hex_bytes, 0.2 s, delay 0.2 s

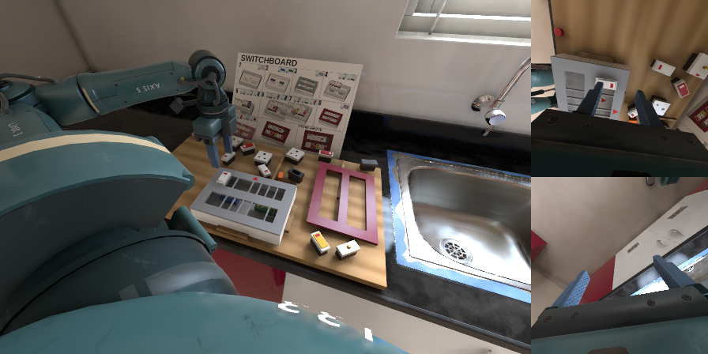R 635 166 -241, 0 100 0, -68 0 74, 110. L -113 345 446, 0 100 0, 37 0 93, 55. Base. Head 47 43. Camera 467, 0 69 73, 100 0 0

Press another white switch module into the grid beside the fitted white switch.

8008008008008008000008EB9BB8FC80D7F68BE804800800800800800
